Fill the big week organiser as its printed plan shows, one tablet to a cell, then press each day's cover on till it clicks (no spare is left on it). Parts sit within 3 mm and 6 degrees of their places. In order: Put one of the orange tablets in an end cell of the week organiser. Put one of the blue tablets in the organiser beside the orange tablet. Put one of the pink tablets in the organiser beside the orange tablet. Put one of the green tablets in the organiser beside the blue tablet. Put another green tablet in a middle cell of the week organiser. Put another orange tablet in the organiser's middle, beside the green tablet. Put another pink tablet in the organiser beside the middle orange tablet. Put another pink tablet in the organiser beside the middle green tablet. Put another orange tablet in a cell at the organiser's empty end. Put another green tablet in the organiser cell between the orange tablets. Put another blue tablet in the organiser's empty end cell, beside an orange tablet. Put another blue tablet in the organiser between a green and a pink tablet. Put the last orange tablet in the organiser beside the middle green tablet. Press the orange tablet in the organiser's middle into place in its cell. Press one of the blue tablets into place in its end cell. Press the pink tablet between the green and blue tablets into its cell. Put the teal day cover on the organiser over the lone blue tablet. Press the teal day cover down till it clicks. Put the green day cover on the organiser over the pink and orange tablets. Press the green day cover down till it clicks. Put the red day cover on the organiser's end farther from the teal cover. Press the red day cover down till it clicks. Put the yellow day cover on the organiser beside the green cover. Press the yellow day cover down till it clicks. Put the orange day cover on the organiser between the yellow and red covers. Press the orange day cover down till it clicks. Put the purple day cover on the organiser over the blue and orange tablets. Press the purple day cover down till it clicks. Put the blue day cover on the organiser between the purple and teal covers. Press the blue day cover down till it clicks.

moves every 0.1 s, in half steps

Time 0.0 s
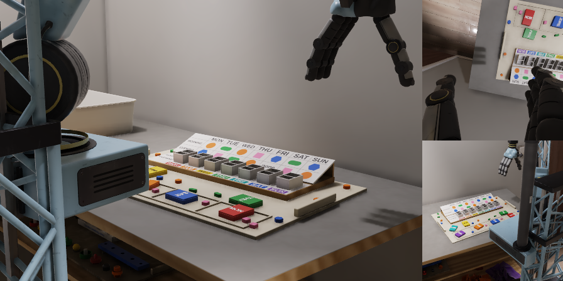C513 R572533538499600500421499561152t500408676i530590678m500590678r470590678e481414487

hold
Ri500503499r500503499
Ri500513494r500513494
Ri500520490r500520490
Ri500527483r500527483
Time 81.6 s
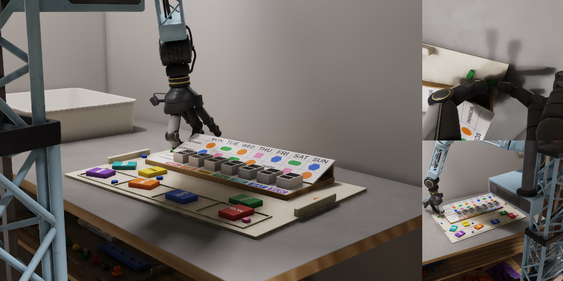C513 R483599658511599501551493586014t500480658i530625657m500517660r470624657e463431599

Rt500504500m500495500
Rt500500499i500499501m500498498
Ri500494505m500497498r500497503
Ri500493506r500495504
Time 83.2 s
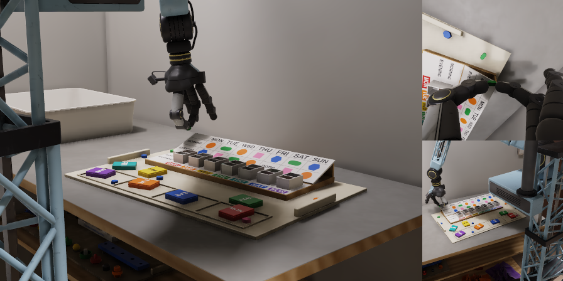C513 R485582650511599504531492595012t500480658i530610668m500515660r470611668e467412592

R531502381497408500500
R531510378497406500500
R531512378497408500500
R529514387498414499500
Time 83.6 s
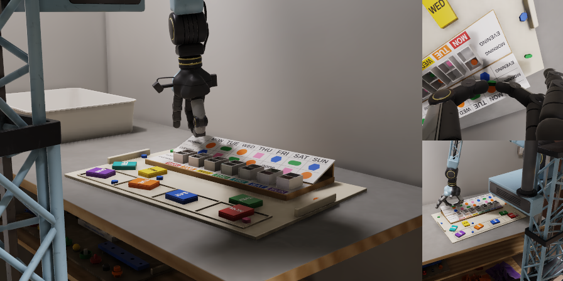C513 R491583626506599509467494594012t500480658i530610668m500515660r470611668e480404583

R525520399498424499500
R517522423497440500500
R515522444497458500500
R510520470498476499500
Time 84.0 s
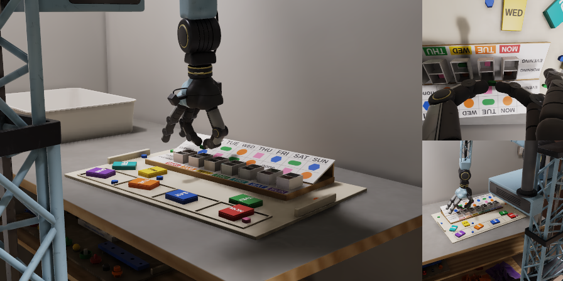C513 R495587610502599510430494571012t500480658i530610668m500515660r470611668e486404581

R504516485500490500500
hold
hold
hold
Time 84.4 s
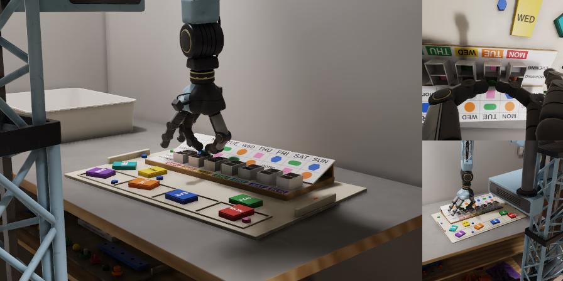C513 R495589608502599510427494568012t500480658i530610668m500515660r470611668e486406582

R499500502
hold
hold
hold
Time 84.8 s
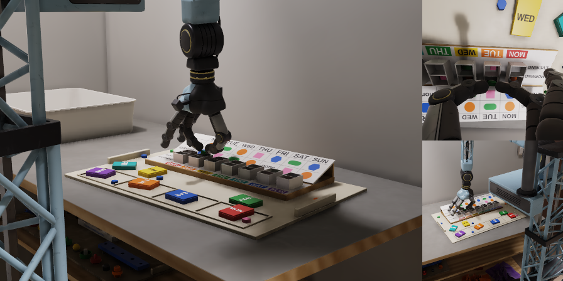C513 R495589608502599510427494568012t500480658i530610668m500515660r470611668e486406582

R500506500
R500512500498502499500m500497498
R500512500t500501500m500499500
Rt500499500m500501500
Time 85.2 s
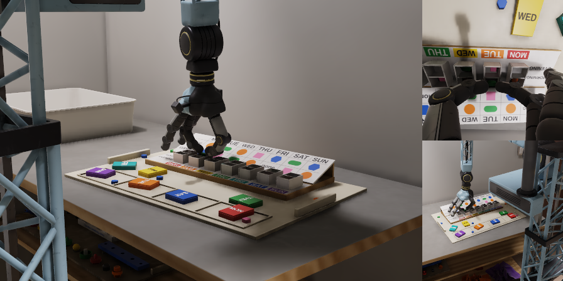C513 R495591608502600509427495569012t500480658i530610668m500516661r470611668e485408583

hold
Rt500498500m500501500
Rm500502500
Rt500497501
Rt500497501
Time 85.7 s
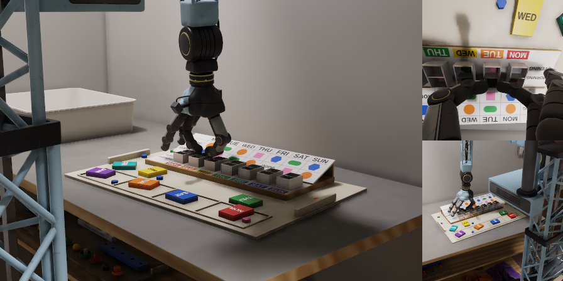C513 R495591608502600510427495569015t500479657i530610668m500517661r470611668e485408583

Rt500497501
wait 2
R489490492502492501500t500498501
R472480481500480503500
R445482464499462502500t500500501i500504497m500501500r500504497
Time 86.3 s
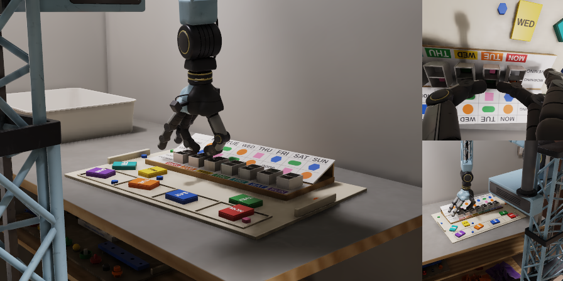C513 R493589607501599510424494564018t500476658i530610668m500518661r470611668e484406582

R424492451496446502500t500502500i500509494r500509494
R401504439496430502500i500511492r500510492e403498537
R393510433496422502500i500509493r500509493e401506536
R387516428494418501500t500501500i500506495r500506495e398514536
